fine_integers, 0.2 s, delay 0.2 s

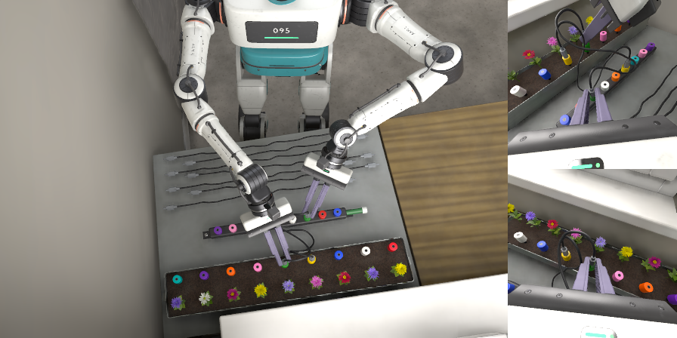R 762 24 914, 64 31 -70, 44 -90 0, 14. L 618 96 873, 65 -29 -70, -41 -91 0, 14. Base. Camera 919 28 2081, -33 -8 -94, -6 100 -6
76205,2396,91398,-26754,-6221,-11198,1413,61763,9566,87310,26982,-5751,11269,1413,0,0,0

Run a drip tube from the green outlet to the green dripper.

76332,2067,87630,-27171,-6257,-10394,8,61661,10019,84071,27375,-5731,10489,10,1,7,4
